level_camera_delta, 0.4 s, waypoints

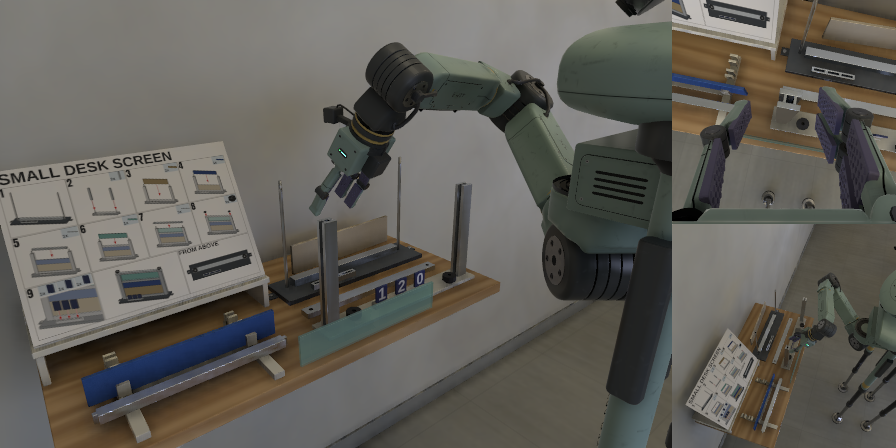R -11 236 769, -39 81 43, 69 -6 72, 62. Base. Camera 1310, -1 34 94, 100 3 0

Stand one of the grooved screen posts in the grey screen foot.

R500502507505521513500 B500500500
